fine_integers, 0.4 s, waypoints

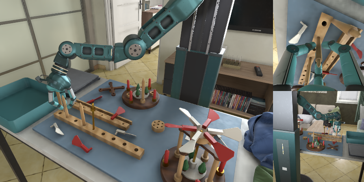R 463 -422 102, -1 0 -100, -98 18 1, 19, tips 0 -16 152, 16 9 152, -16 9 153. Base. Camera 860 179 566, -74 -43 -52, -51 86 1
46321,-42230,10158,20106,-24094,-88,1919,0,-1642,15244,1620,936,15224,-1607,928,15251,0,0,0

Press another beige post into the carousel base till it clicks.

46306,-42238,9783,20106,-24090,-53,0,0,-984,15245,1011,615,15234,-869,490,15265,5,0,1
